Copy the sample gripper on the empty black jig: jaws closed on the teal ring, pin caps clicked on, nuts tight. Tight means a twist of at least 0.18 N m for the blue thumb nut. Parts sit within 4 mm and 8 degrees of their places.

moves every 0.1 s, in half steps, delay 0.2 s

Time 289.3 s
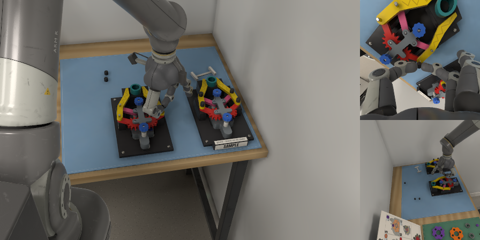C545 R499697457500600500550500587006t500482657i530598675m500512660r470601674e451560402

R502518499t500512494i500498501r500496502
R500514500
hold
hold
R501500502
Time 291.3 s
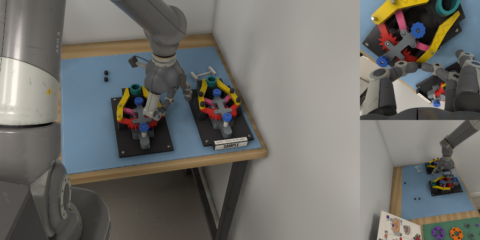C545 R499700457500600500550500587006t500483656i530595676m500512660r470596676e451562404

Rt500498500m500502501r500501500
Rt500497500m500503501
Rt500496500i500502499m500505501r500502499
Rt500493502i500515492m500509502r500515492
Rt500495501i500517491m500510503r500517490
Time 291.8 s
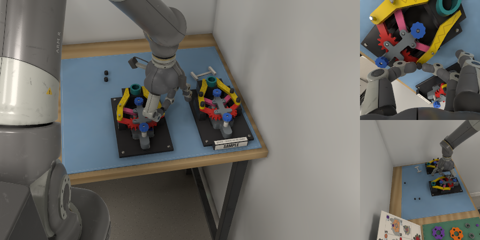C545 R499701457501600500550500587010t500480656i530595676m500514658r470596676e451562404

R499506498t500499501i500516490m500511504r500516490
Ri500515490m500510505r500513491
Ri500512491m500510505r500512491
R500494500i500509493m500509506
R500480500m500509506r500504496
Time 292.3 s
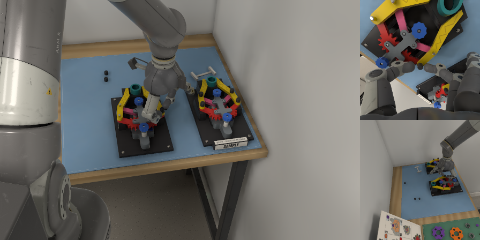C545 R499701456501600500550499587020t500476657i530619662m500519657r470619662e452562404

R498464501i500504496m500505504
R498452501i500502498m500496499r500502498
R500464500i500502498m500494497
R503486500i500504497m500494497
hold
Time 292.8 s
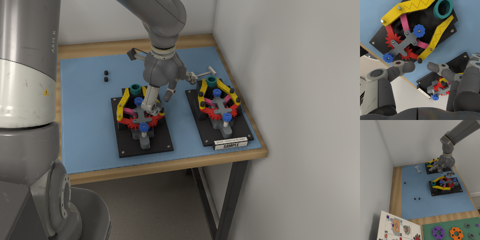C545 R498692457501600500550499587026t500477657i530622659m500525662r470624657e450559400

R500500500i500502498
hold
hold
hold
B506500500
B520500500
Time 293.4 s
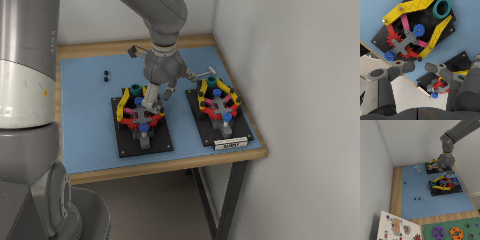C545 R499692457500600500550500587021t500477658i530625656m500521660r470625657e450558399

B534500500
B542500500
B539500500
B528500500
B513500500
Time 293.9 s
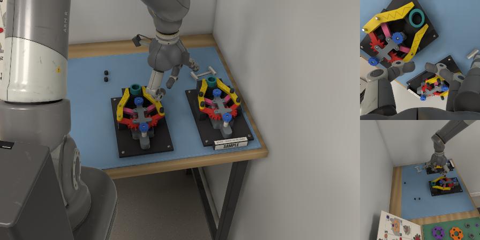C545 R501692472500600500550500586021t500477658i530625656m500521660r470625657e452558412

hold
hold
hold
hold
R497500512500502500500t500499500m500501500
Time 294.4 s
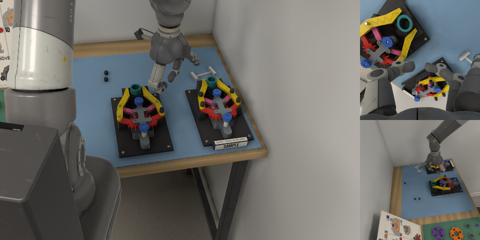C545 R502692477500600500550500586021t500477658i530625656m500521660r470625657e453558420

R495500529
R489500564500506500500
R482500595502510499500
R479500610502512499500
R478500613502512499500
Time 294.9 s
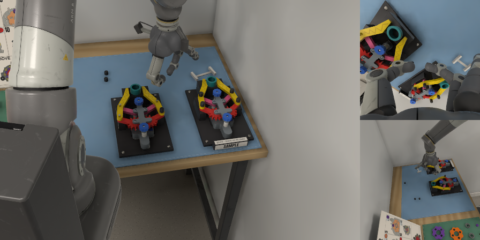C545 R500691487500600500553500584023t500476658i530625656m500522660r470625657e452561424

R481500613503510500500
R479502614503510500500
R479504614504512499500
R481512613504512499500
R483538602503510500500
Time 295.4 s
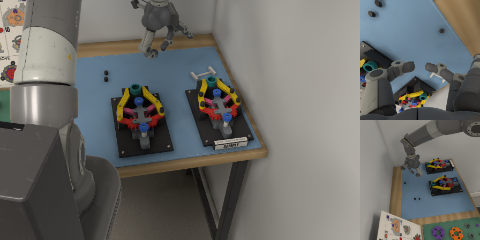C545 R494692519501600500562499578023t500476658i530625656m500522660r470625657e450578439

R486564584503508500500
R491564550
R497544520
R501520504
R503506500
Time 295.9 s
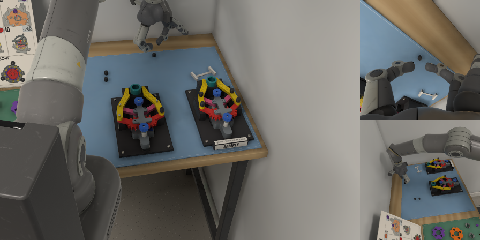C545 R490704540501600500568499573023t500476658i530625656m500522660r470625657e454603452

hold
hold
hold
hold
R500510500502502499500
